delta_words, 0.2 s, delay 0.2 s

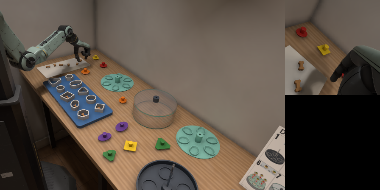R -361 732 1417, 1 100 0, 65 0 76, 24, tips 20 26 149, 20 86 150, 8 52 89, -13 48 80. Base. Camera 812, 6 58 81, 99 -10 0

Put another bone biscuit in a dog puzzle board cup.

R left 31 down 25 away 79 tipaway 1 ccw 15 close 1t500500500i500500500m500500500r500500500 B500500500
